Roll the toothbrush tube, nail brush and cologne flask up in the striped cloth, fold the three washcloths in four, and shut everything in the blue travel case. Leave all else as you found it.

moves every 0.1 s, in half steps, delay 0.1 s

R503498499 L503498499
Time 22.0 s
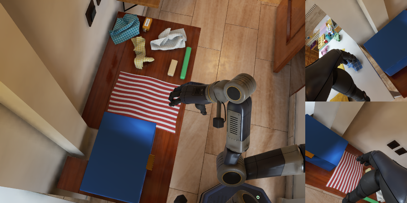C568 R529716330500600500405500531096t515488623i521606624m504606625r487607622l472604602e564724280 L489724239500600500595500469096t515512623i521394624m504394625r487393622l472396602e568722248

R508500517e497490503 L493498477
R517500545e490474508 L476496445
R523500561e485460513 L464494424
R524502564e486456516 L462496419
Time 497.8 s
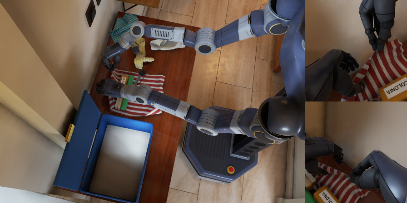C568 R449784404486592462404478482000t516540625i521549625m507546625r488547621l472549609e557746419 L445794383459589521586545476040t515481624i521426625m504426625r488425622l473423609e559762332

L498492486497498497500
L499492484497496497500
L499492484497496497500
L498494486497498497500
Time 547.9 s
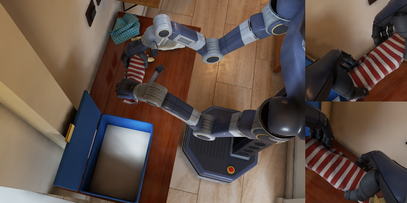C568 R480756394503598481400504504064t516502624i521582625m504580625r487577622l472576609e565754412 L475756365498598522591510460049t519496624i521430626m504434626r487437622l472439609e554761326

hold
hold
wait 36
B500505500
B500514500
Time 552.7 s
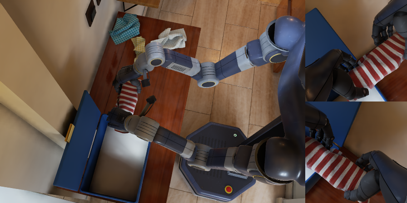C568 R473756360503598481400504504064t516502624i521582625m504580625r487577622l472576609e557754378 L467756331498598522591510460049t519496624i521430626m504434626r487437622l472439609e546761292

B500560500
B500557500
B500552500
B500546500
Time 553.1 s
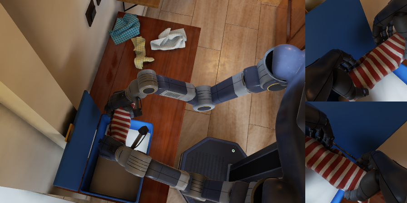C568 R466756333503598481400504504064t516502624i521582625m504580625r487577622l472576609e551754352 L461756304498598522591510460049t518496624i521430626m504434626r487437622l472439609e540761266

B500537499
B500528499
B500518500
hold
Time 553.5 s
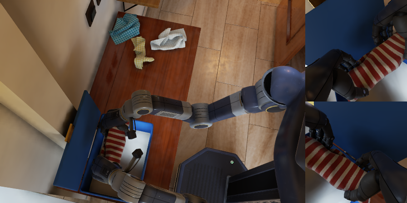C568 R462756316503598481400504504064t516502624i521582625m504580625r487577622l472576609e547754335 L457756287498598522591510460049t518496624i521430626m504434626r487437622l472439609e536761249

hold
hold
hold
hold
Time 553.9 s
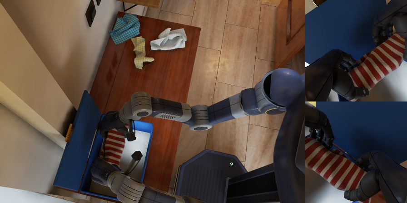C568 R462756316503598481400504504064t516502624i521582625m504580625r487577622l472576609e547754333 L457756287498598521591510460049t519496624i521430626m504434626r487437622l472439609e536761247

hold
hold
hold
hold
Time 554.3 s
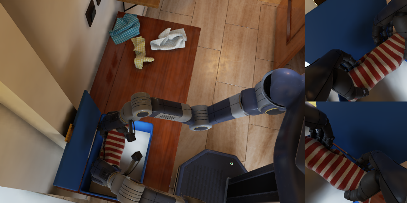C568 R462756315503598481400504504064t516502624i521582625m504580625r487577622l472576609e547754333 L457756286498598522591510460049t518496624i521430626m504434626r487437622l472439609e536761247

hold
hold
L503498499
hold
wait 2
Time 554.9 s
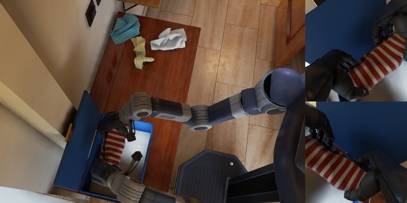C568 R462756315503598481400504504064t516502624i521582625m504580625r487577622l472576609e547754333 L457756286498598522591510460049t519496624i521430626m504434626r487437622l472439609e536761247

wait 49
R504518500 L504518500
R505538498 L505538498
R506544496 L506546496
R506542496 L506544496
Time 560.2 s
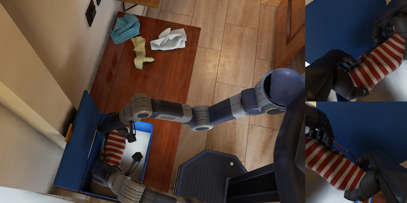C568 R463761315503598481400504504063t516502624i521582625m504580625r487577622l472576609e549756333 L457760286498598522591510460049t519496624i521430626m504434626r487437622l472439609e538762246

R508544497 L508544497
R507544499 L508544497
R505544498 L505544498
R505544498 L505544498
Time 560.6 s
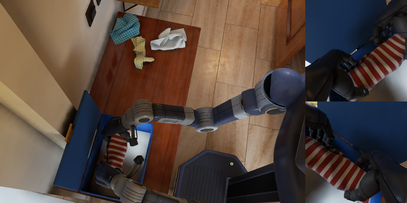C568 R464771314503598481400504504063t516502624i521582625m504580625r487577622l472576609e554760333 L459770285499598522591510460049t519496624i521430626m504434626r487437622l472439609e544766244

R506544496 L506544496
R506542496 L506542496
R505536498 L505536498
R504532500 L504532500
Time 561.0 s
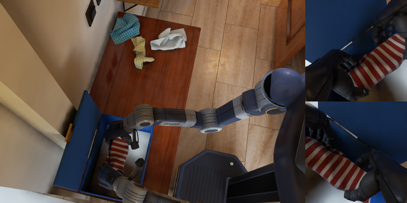C568 R464781313503598481400504504063t516502624i521582625m504580625r487577622l472576609e559762333 L459780284499598522591510460049t519496624i521430626m504434626r487437622l472439609e549768241

R504528502 L504530500
R504528502 L504530500
R504530500 L504528500
R503528499 L504526500
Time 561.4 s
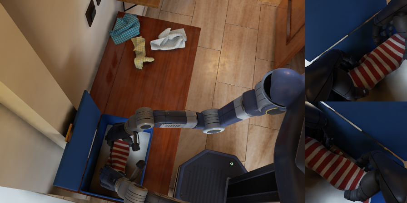C568 R465788313503598481400504504063t516502624i521582625m504580625r487577622l472576609e562764333 L460788284499598522591510460049t519496624i521430626m504434626r487437622l472439609e553769240

R502514501 L503516499
R502502501
hold
hold
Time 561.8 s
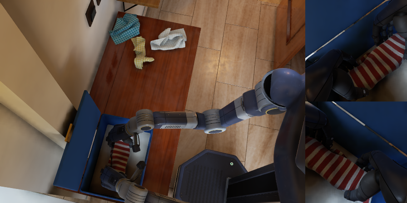C568 R465792313503598481400504504063t516502624i521582625m504580625r487577622l472576609e563765333 L460792284498598522591510460049t519496624i521430626m504434626r487437622l472439609e554769240

hold
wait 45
R500502500 L500502500
R499506502 L499506502
R497506503 L497508501
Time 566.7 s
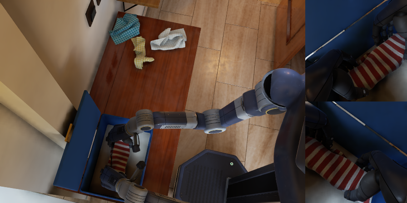C568 R465793313503598481400504504063t516502624i521582625m504580625r487577622l472576609e563765333 L460792284499598522591510460049t519496624i521430626m504434626r487437622l472439609e554769240

R497508503 L497506503
R497508501 L497506503i500517496
R497508501 L497508501
R497506501 L497508501
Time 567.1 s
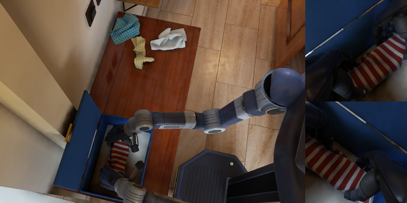C568 R464795314503598481400504504063t516502624i521582625m504580625r487577622l472576609e563764333 L458794285499598522591510460049t519496624i521430626m504434626r487437622l472439609e553769240

R497506503 L497508501
R495506502 L495506502
R492502503 L492504503
R490500502 L492502503
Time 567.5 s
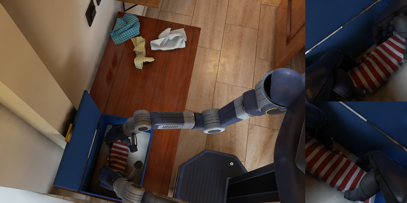C568 R462797314503598481400504504063t516502624i521582625m504580625r487577622l472576609e562764333 L457796285498598522591510460049t519496624i521430626m504434626r487437622l472439609e553769240

R492502503 L493502501
R493502501 L493502501
R493500501 L492502503
R492500503 L492502503
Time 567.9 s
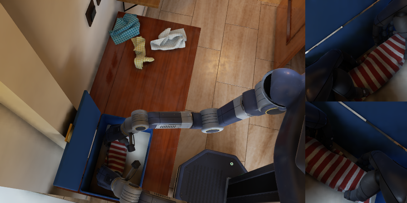C568 R460798315503598481400504504063t516502624i521582625m504580625r487577622l472576609e560763333 L455797286499598522591510460049t519496624i521430626m504434626r487437622l472439609e551769241

R490502502 L492500503
R490502502 L493502501
R493500501 L493502501
R495502502 L495504502
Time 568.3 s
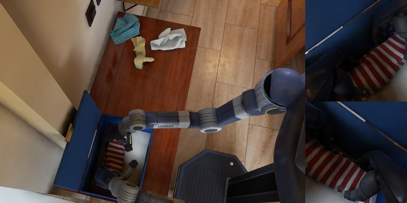C568 R457799315503598481400504504063t516502624i521582625m504580625r487577622l472576609e558762333 L452798286498598522591510460049t519496624i521430626m504434626r487437622l472439609e549768241

R495506502 L497506503
R495506502 L497508503
Rm500491499 Lr501504499
Rr501496499
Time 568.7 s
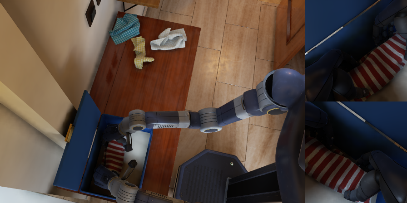C568 R457799315503598481400503504063t517502624i521581625m505579625r487577622l472576609e558762334 L451798286498598522591510460049t518496624i521431626m504434626r487437622l472439609e548767242

R497500501t500528498 L497502501
Rm500490498 L502502501
Ri500488499
R500502500
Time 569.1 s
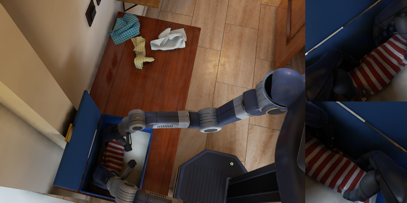C568 R457799315503598481400504504063t518502624i521581625m505579626r488576621l472576609e558762333 L451798286499598521591510460049t518496624i521431626m504434626r487437622l472439609e547767242

Rt499528498i500488499l500499500
Rm500490497
R502498501
Rl500499500
R500498500500500500500 Lr500505498
hold
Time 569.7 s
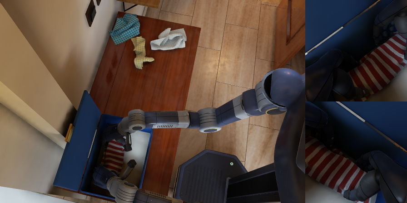C568 R457799315503598481400504504062t518503624i521581626m505578626r488575621l472575609e558762333 L451798286499598521591510460049t518496624i521431626m504434626r487437622l472439609e547767242

hold
R502498501
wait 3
R502500501t499527498m500491498r500498500l500501500 Lt498471497i499515496r501503499
Rt498518500i500496500m499498499r500504501l500505500 L504502500t498478499i499505498m500500499r501495500l499491502
R500502500t498505501i500507501m499509500r500514501l500513500 Lt497490500i500491500m500487500r500483500l498480502
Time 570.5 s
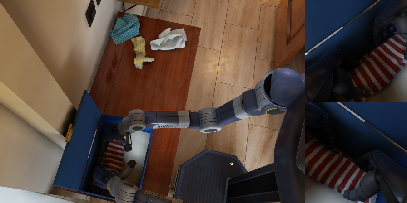C568 R457799316503598481400504504062t518503624i521581626m505579626r488576622l472575609e558762333 L451798287499598521591510460049t518496624i521430626m504434626r487437622l472439610e547767242

Rt497497500i500513500m500514499r500518500l500519498 L504502500t497498500i500483499m500485499r500477500l501475499
Rt497495500i500513499m500515499 Li500485499m501484499r500482499l501484498
Rt498494500i500508499m500514499r500507499 Li500489499m500488499r500490499l502490498
Ri500502500m499513498l500503499 Li500497500m500494500
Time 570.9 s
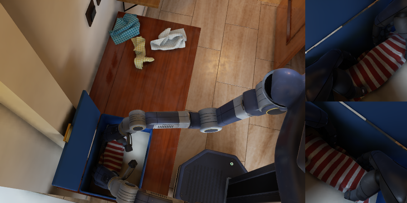C568 R457799315503598481400504504075t515501625i521594626m505588626r488593622l472594607e558762333 L452798286499598521591510460063t515493624i521413625m504416626r487414622l472414610e548767242

Rt500499500m499512498 Li500501500m500498500
Ri500499500m499511498
Rm499509498
R499494502t500501500
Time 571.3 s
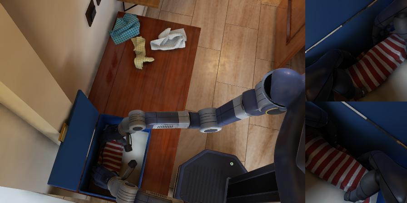C568 R457799315503598481400504504082t515499625i521594626m504597625r488595622l472596607e558762333 L452798286499598522591510460067t515494624i521413625m504412625r487412621l473410609e548767242

Rm499504498
Rm500502499 L504498500
hold
R502496501m500499500
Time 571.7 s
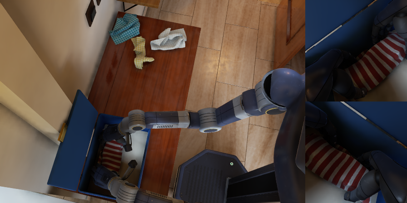C568 R457799315503598481400504504082t515500625i521594625m504599624r488595622l472596607e558762333 L452798286499598522591510460067t515494624i521413625m504412625r487412621l473410609e548768242

hold
Rm500498501
Rm500498501
Rm500497501
hold
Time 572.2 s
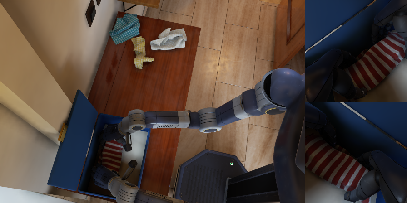C568 R457799316503598481400504504081t515500625i521594625m504597625r488595622l472596607e558762334 L452798286499598522591510460067t515494624i521413625m504412625r487412621l473410609e548768242

Rm500498500
R503496499 L503496499
R503488499 L503486499
R503478499 L503478499
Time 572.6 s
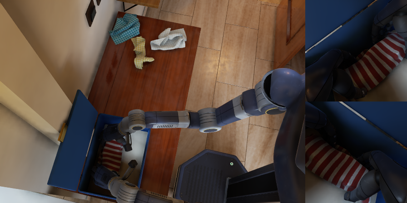C568 R457798316503598481400504504080t515500625i521594625m504595625r488595622l472596607e558762333 L452798286499598522591510460067t515494624i521413625m504412625r487412621l473410609e548768242

R503476499 L502476501
R502476501 L502476501
R502476501 L502476501
R504472500 L505474498
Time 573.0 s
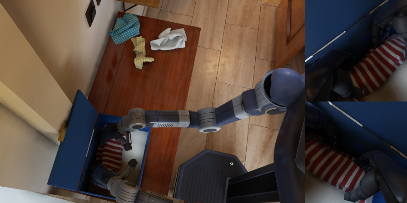C568 R457793315503598481400504504080t515500625i521594625m504595625r488595622l472596607e557761333 L452793286499598522591510460067t515494624i521413625m504412625r487412621l473410609e547767242

R517464497 L517464497
R527456495 L527456495
R529454494 L531454494
R525458494 L527460495
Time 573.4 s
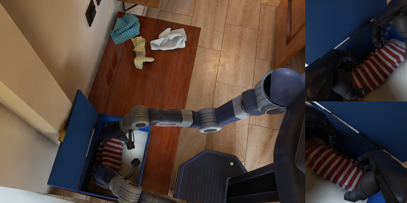C568 R461785315503598481400504504080t515500625i521594625m504595625r488595622l472596607e558762333 L456785286498598522591510460067t515494624i521413625m504412625r487412621l473410609e548767242

R515478496 L514478498
hold
hold
hold
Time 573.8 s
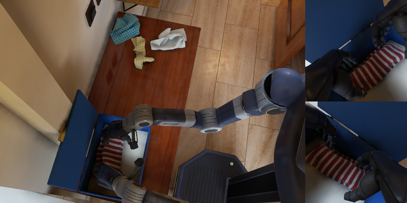C568 R463781314503598481400504504080t515500625i521594625m504595625r488595622l472596607e558762333 L458781285499598522591510460067t515494624i521413625m504412625r487412621l473410609e549768242

R507470499 L507470499
R512442499 L512442497
R512434497 L512434497
R512436497 L512436497
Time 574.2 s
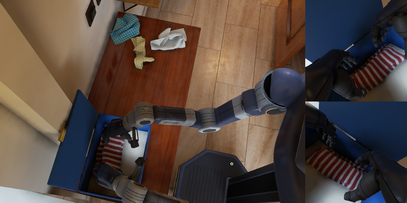C568 R464773314503598481400504504080t515500625i521594625m504595625r488595622l472596607e557761333 L460773285498598522591510460067t515494624i521413625m504412625r487412621l473410609e547767242

R512434497 L512436497
R512440499 L512440497
R507464499 L509464500
R504488500 L504488500
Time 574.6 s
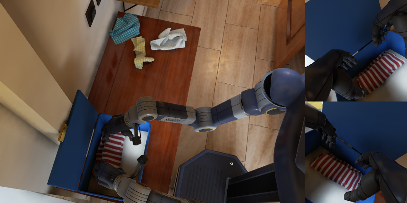C568 R467760313503598481400504504080t515500625i521594625m504595625r488595622l472596607e552758333 L462760284498598522591511460067t515494624i521413625m504412625r487412621l473410609e541764244

L502498501500500500500
L502498501
hold
hold
R503508499500498491500t500507500i500492500m500491500r500492500l500493503 L504510500498500495500t500491500i500509500m500508500r500509500l500508500
